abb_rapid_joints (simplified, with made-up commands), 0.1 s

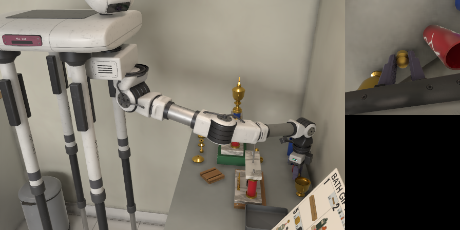R joints 21 80 -95 56 -96 80 -115, 893 84 29, 1 0 -100, 49 87 0, 24. Torso joints 664. Base. Camera 625 -1096 856, -19 88 -44, 98 20 -3
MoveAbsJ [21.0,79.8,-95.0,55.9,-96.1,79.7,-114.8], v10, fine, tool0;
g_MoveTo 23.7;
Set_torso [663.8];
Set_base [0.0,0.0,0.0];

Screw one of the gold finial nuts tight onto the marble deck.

MoveAbsJ [25.1,82.4,-94.4,62.7,-95.0,82.3,-115.5], v300, fine, tool0;
g_MoveTo 0.0;
Set_base [-0.2,0.0,0.0];
